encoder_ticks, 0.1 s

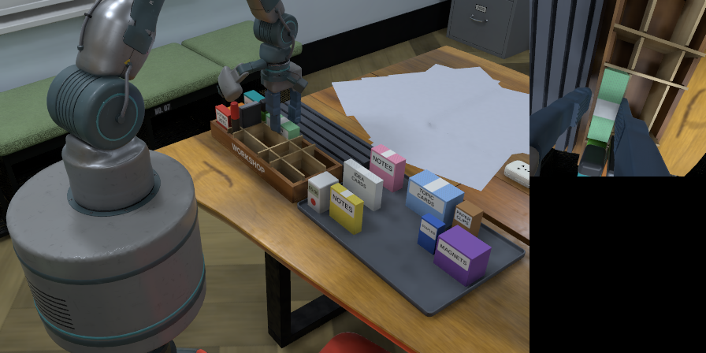R joints 7 35 118 1 27 -76, 502 -52 833, 0 1 -100, -93 36 0, 40. Torso joints 162. Base. Camera -513 -756 1556, 66 48 -58, 57 -82 -3
2123,2446,3387,2057,2358,1181,40,162,0,0,2048

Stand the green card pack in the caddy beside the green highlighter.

2123,2447,3387,2057,2358,1181,45,162,0,0,2048
